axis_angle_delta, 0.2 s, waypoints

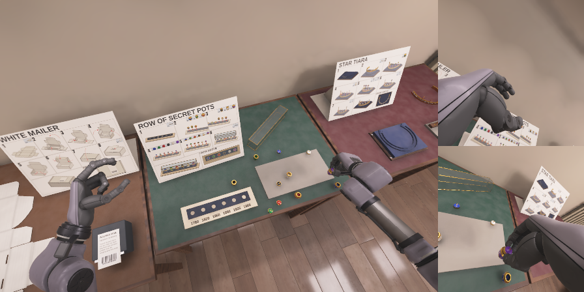R 392 -567 116, 0 0 -100, 85 -53 0, 11, tips 15 33 124, 22 61 125, 5 57 125, -12 43 56, -28 40 51. L 482 169 407, 43 -90 -13, -88 -38 -28, 48, tips 15 -15 124, 23 -78 125, 5 -78 125, -11 -40 66, -27 -38 59. Base. Head -17 60. Camera 223 -20 877, 47 -15 -87, -30 -96 0

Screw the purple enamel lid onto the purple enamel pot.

right position: 0.3 1.0 0.4; rotation: 0.00 0.00 1.00 3.5; gripper: 0.0; thumb: 0.1 1.0 -0.3; index: -0.1 -0.8 -0.2; middle: 0.0 -0.3 -0.1; ring: 0.0 0.0 0.1; little: 0.0 0.0 0.1
left position: 0.0 0.0 0.0; gripper: 5.0; thumb: 0.0 0.0 0.0; index: 0.0 0.0 0.0; middle: 0.0 0.0 0.0; ring: 0.0 -0.1 0.0; little: 0.0 0.0 -0.1
base: 0.0 0.0 0.0
